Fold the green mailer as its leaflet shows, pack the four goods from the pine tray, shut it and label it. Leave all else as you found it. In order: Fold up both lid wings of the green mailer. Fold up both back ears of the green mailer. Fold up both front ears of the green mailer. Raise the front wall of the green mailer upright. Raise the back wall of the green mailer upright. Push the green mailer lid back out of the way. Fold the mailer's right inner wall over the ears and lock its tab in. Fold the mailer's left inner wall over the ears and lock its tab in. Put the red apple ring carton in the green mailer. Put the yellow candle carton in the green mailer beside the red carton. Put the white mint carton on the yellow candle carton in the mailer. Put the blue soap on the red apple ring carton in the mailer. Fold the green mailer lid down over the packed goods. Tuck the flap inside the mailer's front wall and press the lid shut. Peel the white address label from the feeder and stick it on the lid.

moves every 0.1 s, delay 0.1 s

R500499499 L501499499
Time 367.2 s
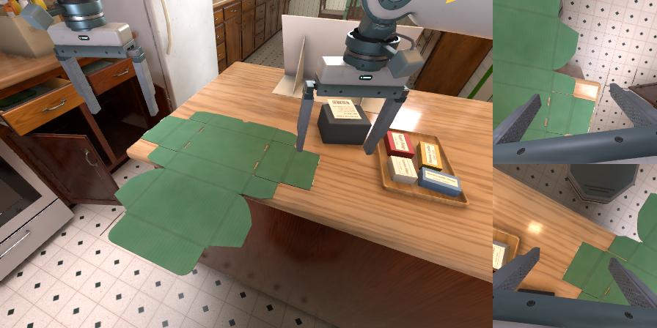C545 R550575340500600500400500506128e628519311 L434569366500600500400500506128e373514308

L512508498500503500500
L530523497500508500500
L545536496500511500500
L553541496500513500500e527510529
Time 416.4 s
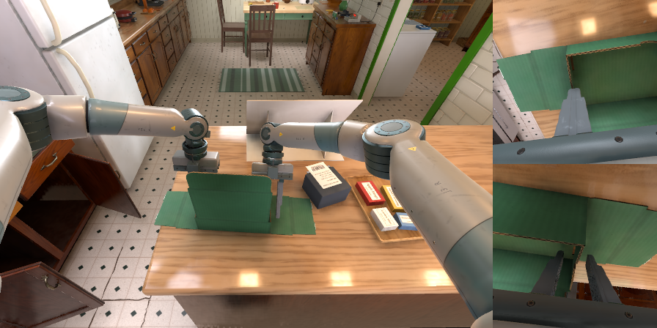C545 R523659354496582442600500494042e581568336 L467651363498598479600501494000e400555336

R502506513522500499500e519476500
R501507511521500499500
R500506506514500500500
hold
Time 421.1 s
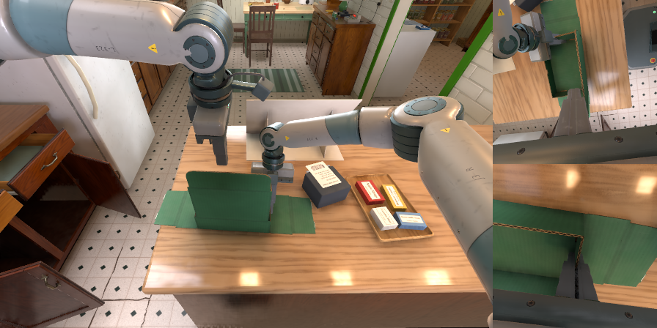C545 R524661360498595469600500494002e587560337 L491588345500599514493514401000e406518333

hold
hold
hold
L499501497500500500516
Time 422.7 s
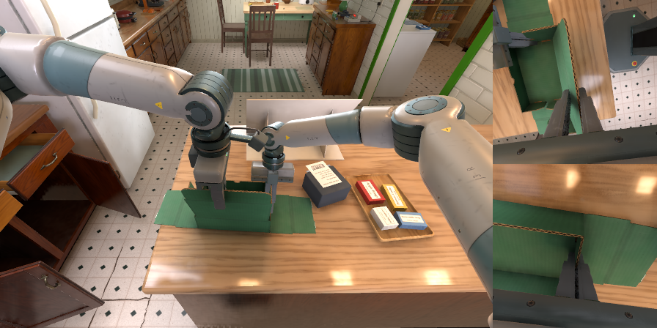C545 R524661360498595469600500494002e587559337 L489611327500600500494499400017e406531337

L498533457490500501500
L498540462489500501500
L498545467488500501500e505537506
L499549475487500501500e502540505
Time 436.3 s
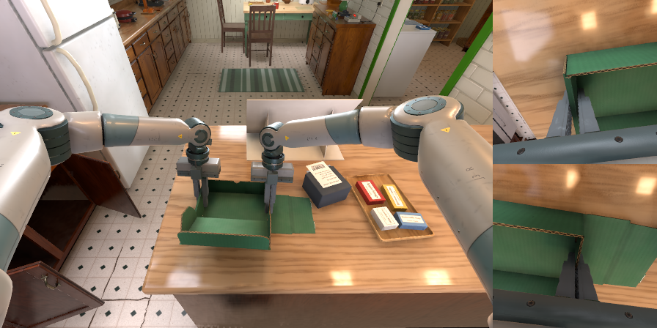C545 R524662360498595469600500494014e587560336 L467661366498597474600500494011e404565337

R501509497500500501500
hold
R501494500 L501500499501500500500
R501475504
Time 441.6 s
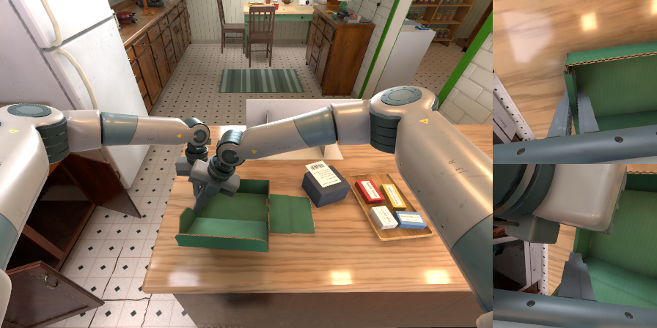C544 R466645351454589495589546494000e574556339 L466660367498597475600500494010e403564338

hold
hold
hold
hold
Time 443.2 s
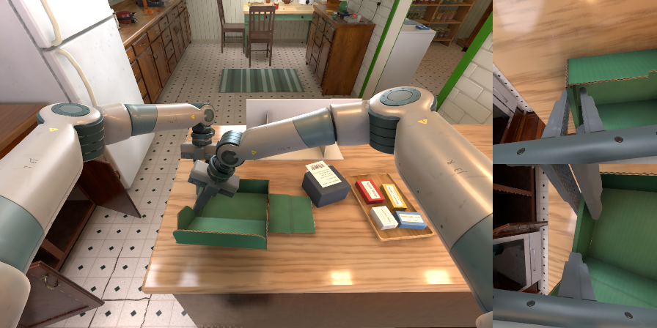C545 R465646351454589495589546494000e574556339 L467649374496586449600501495019e424565344

L502472509500503511500
hold
L498496502
hold
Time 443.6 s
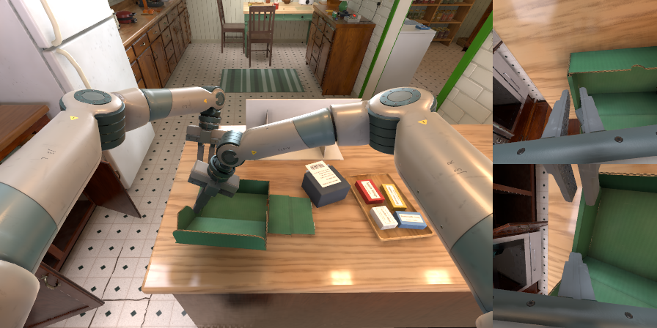C545 R465646351454588495589546494000e573556339 L468640377486584448599512492019e430560346

hold
hold
hold
hold
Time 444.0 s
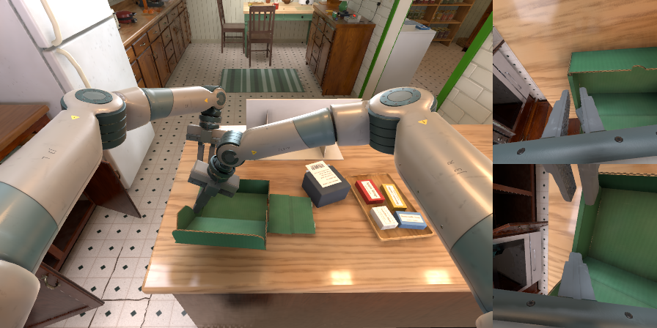C545 R465646351454588495589546494000e574556339 L468640377485584448599512492019e430560346

L498502501
L497502501
hold
hold
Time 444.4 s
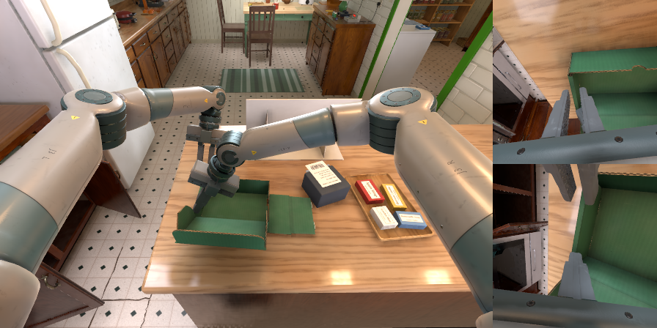C545 R465646351454588495589546494000e574556339 L468640377485584448599512492019e430560346

hold
L499503500500501500481
L499506500
L499509501
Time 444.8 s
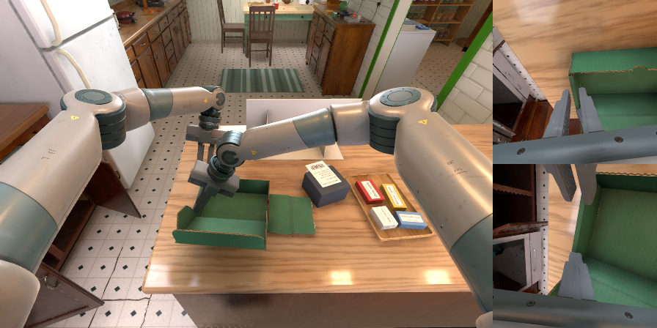C545 R465646351454588495589546494000e574556339 L467641377485584448599512491000e430561346

L499511501
L499513501
L499514501
L499511501
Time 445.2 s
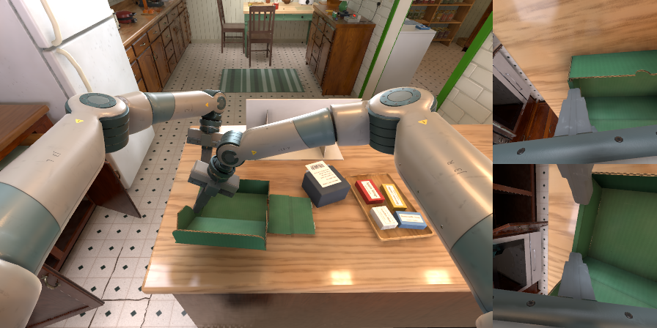C545 R465646351454589495589546494000e574556339 L468644377485584448599512491000e431563346

R502520499 L498512501
R502507499 L497516501
R505492498 L497521501
R520480498497500495500 L497522501
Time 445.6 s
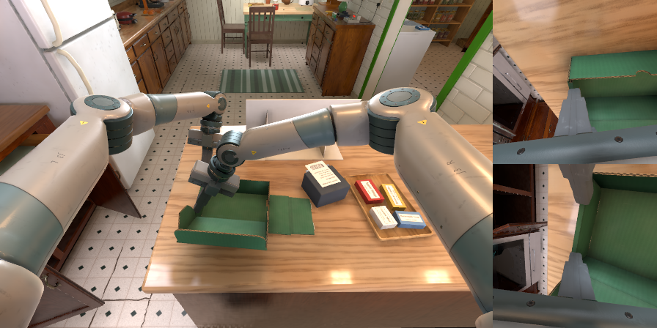C544 R466646352455589495589545494000e574556340 L468644378485584447599512491000e433564346

R536470500497500495500
R552477503496499492500
R558487506494498488500e526479495
R560494508493498485500
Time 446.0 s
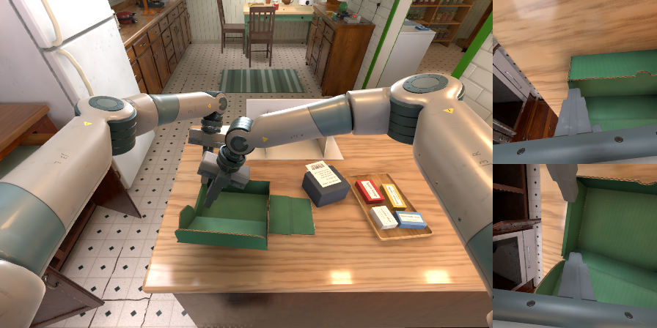C544 R480638351462592492592538493000e584548338 L468644378484583447599513491000e434564347

R560497509492498484500
R561500509491497484500
R561504508489497484500
R561507508488497483500
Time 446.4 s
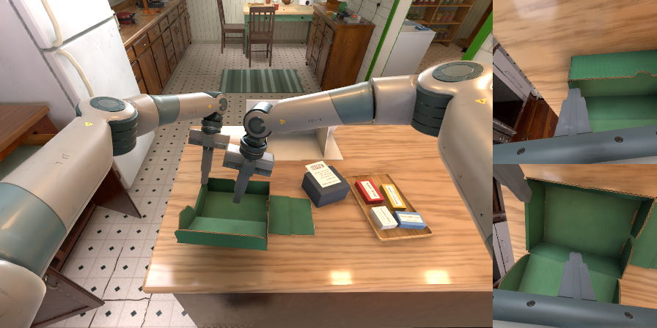C544 R502637354480596482598519493000e590544337 L468645378484583446599513491000e434564347

R557508508488497484500
R538506506492498489500
R517503503496499494500
hold
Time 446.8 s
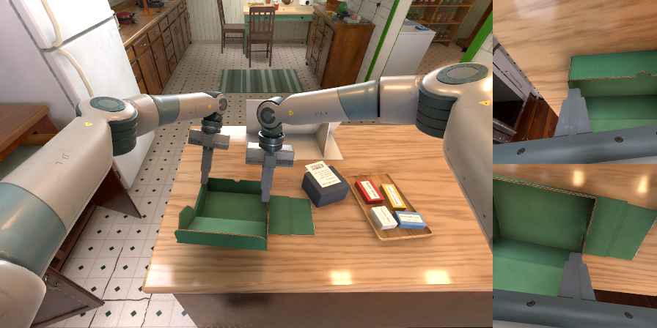C544 R520639356497595469600502494000e590545337 L468645378484583446599513491000e434564346

hold
R499501502
hold
hold
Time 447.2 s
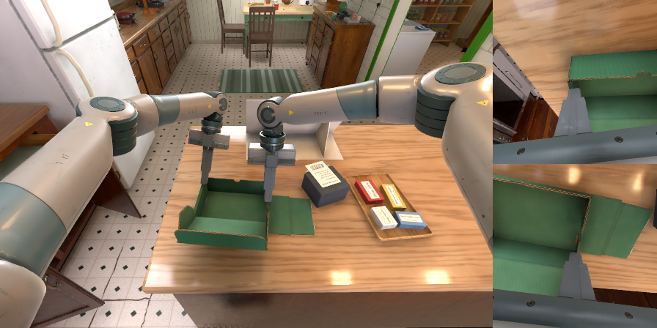C544 R521639356498595469600500494000e590545337 L468645378484583446599513491000e434564347

R499502503
R498502505
R497502505
hold
hold
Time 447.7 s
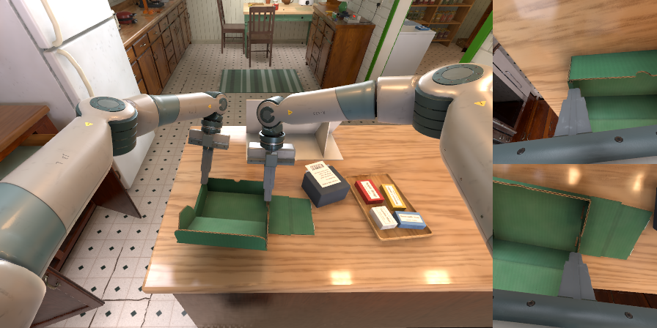C544 R520639357498595469600500495000e589545337 L468645378484583446599513491000e434564347

hold
L497509501504501498500
L497498500506503497500
R499501501 L496492495511502493500
L496488488514500490500
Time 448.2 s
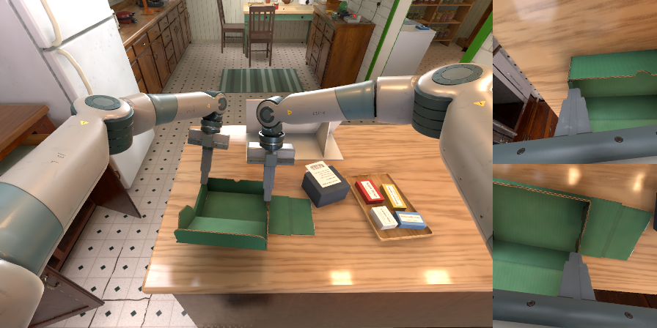C545 R521639356498595469600500494000e589545335 L468644376485585449599511489000e427561344

L497487486511499491500
L500491489506499495500
hold
hold
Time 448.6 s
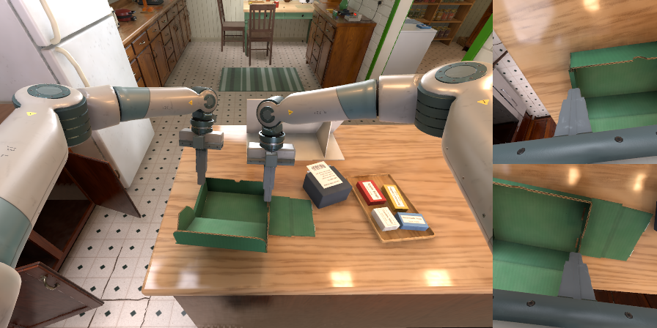C545 R521639355498595469600500494000e591544335 L467641373493591460599504491000e415556341

hold
hold
hold
L499498496
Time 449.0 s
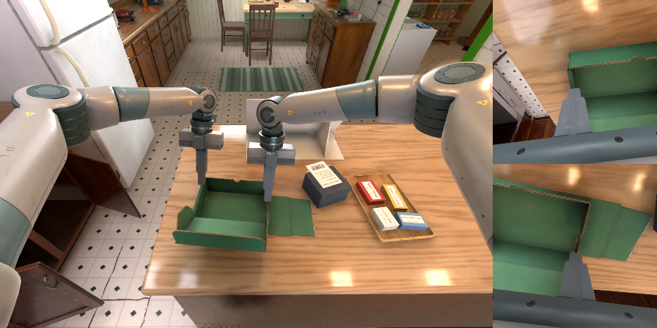C545 R521639355498595469600500494000e590545334 L467641373493591460599504491000e414556340

L500498496
hold
L501499498
hold
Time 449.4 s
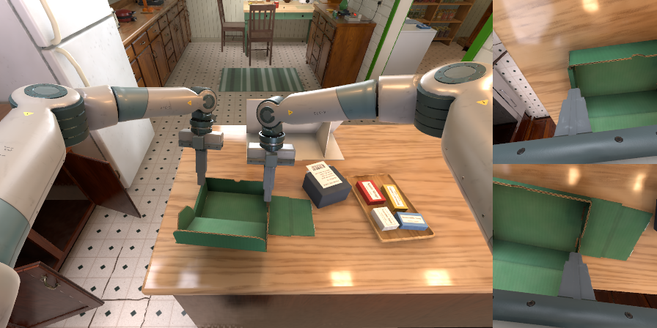C545 R521639355498595469600500494000e590545335 L467641372493591460600504491000e414556341

hold
hold
L500499499500500500528
hold
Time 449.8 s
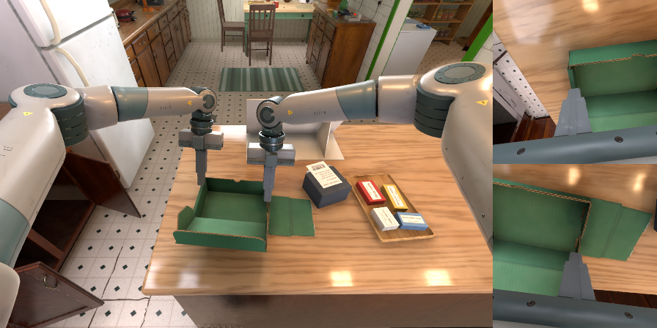C545 R521639355498595469600500494000e590545334 L467641372493591460600504491003e414556340

L501500499
hold
L500509494503500499500
L497525487509501496500
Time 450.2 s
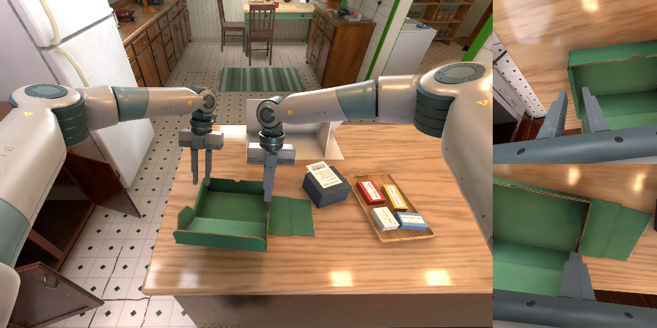C545 R521639355498595469600500494000e590545334 L467642372493592461600503491028e413556340

L496540481512501495500
L496548480511501496500
L498540485508500498500
L500523492
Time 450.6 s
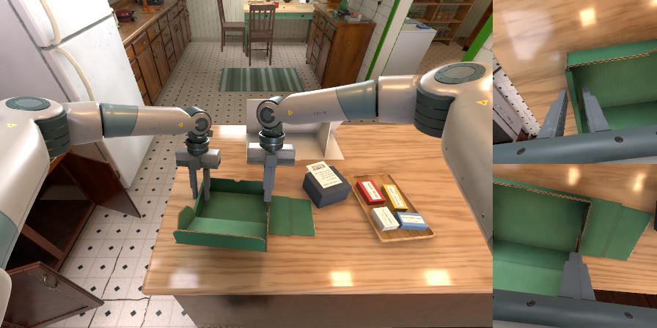C545 R521639355498595469600500494000e591545335 L466657366497596473599500490028e404562337

hold
hold
hold
hold
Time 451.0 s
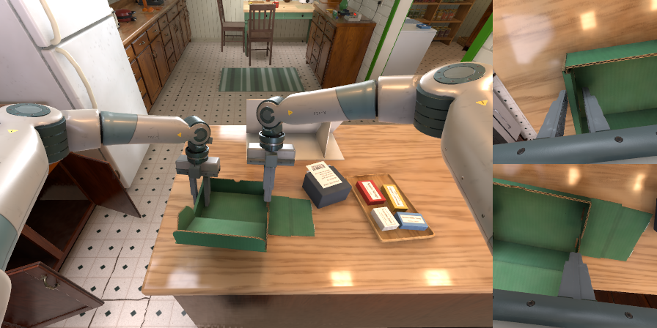C545 R521639355498595469600500494000e590545334 L466659365497597474600500490028e403563336

hold
hold
L501499500
hold
hold
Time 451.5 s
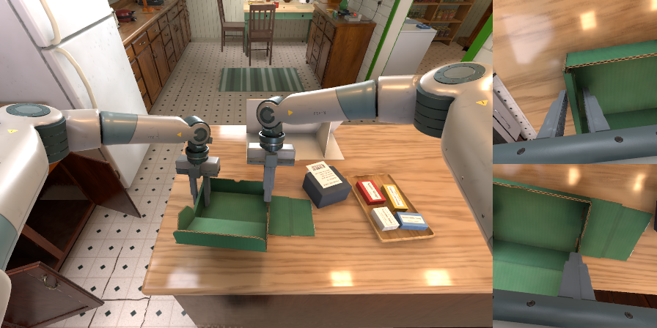C545 R521639355498595469600500494000e590545335 L466659366497597474600500490028e403563336

hold
R520499494507501499540 L501499499500500500478
R540499490514502499540
R554499486518502499540 L501498498
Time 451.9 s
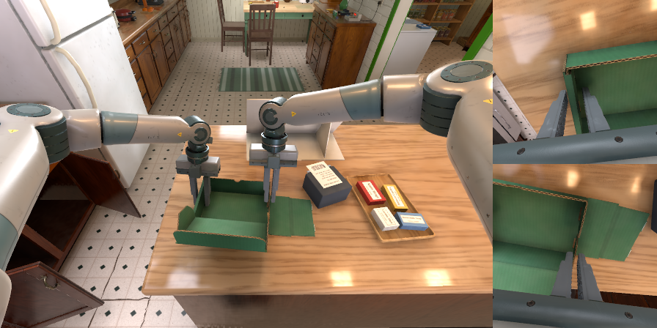C545 R527640354499597476600499493039e598541332 L466660365498597474600500490009e404563336

R556499484518502500521e556477474 L502498497
R555502486515502499500e550484474 L501498493
R553507489512502499500e547493474 L499499489
R552513493507501499500e544503475 L498500487
